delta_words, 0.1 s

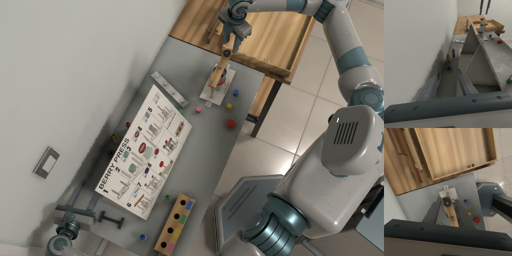R 157 1238 821, 0 100 1, 64 1 -76, 42. L -354 1287 271, 18 48 86, 98 0 -20, 53. Base. Camera 1434, 0 93 36, 100 0 0

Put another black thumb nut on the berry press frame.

R right 30 up 11 away 26 ccw 26 L right 7 down 37 away 39 tipaway 5 cw 2 tipright 1 B500500500
